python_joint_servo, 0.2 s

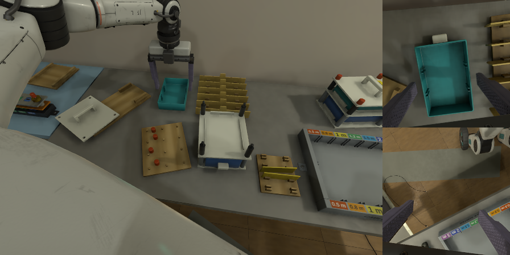R joints 139 88 -116 116 -78 109 -132, 329 -425 218, 0 0 -100, 30 95 0, 128. L joints 96 39 -112 58 -76 77 40, 589 360 56, 0 0 -100, 40 -92 0, 118. Torso joints 333. Base. Head 29 52. Camera 136 36 495, 54 30 -78, 48 -88 0
right.servo_j([2.425, 1.529, -2.031, 2.032, -1.361, 1.910, -2.306])
right.gripper.move(0.128)
left.servo_j([1.680, 0.686, -1.962, 1.013, -1.324, 1.343, 0.695])
left.gripper.move(0.118)
torso.move(0.333)
base.move(0.000, 0.000, 0.000)
head.move(0.499, 0.901)

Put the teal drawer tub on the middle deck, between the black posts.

left.servo_j([1.648, 0.680, -1.963, 1.002, -1.330, 1.313, 0.692])
